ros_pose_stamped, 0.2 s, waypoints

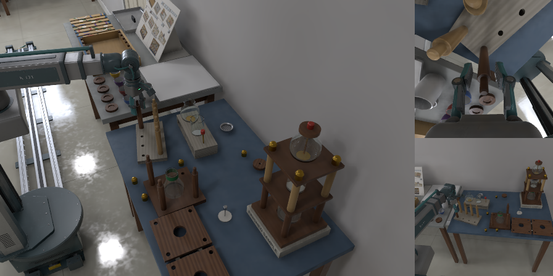R 577 -149 124, 0 0 -100, -87 -50 0, 42. Camera 297 -1339 1011, 34 66 -67, 89 -46 -1
pose: {position: {x: 0.5767, y: -0.1495, z: 0.1243}, orientation: {x: -0.866, y: 0.500, z: 0.002, w: 0.001}}
gripper: {position: 0.0418}

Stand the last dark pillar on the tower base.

pose: {position: {x: 0.5765, y: -0.1495, z: 0.1148}, orientation: {x: -0.866, y: 0.500, z: -0.002, w: 0.000}}
